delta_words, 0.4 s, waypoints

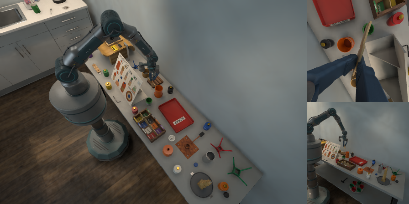R 6 1038 874, 1 100 -1, -100 1 1, 3. Base. Camera 2090, 2 85 53, 100 -2 0

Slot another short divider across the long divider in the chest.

R right 4 down 11 near 151 tipnear 2 cw 22 close 3 B500500500
